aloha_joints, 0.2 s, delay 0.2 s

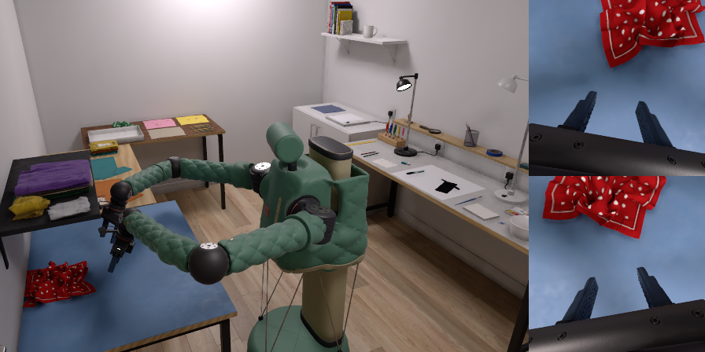R joints 82 54 -74 111 73 -80 24, 814 -252 107, 40 13 -91, 50 -86 9, 59. L joints 103 27 -100 104 76 -73 58, 813 -38 106, 42 -8 -91, -37 -92 -9, 59. Torso joints 468. Base. Camera 838 1439 1065, -38 -84 -40, -91 41 0
[1.789, 0.467, -1.753, 1.820, 1.319, -1.268, 1.015, 0.54, 1.426, 0.950, -1.295, 1.934, 1.278, -1.396, 0.422, 0.54, 0.468, 0.000, 0.000, 0.000]

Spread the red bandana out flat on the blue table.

[1.792, 0.437, -1.786, 1.757, 1.372, -1.262, 0.769, 0.51, 1.443, 0.914, -1.335, 1.874, 1.285, -1.430, 0.190, 0.51, 0.468, 0.000, 0.000, 0.000]
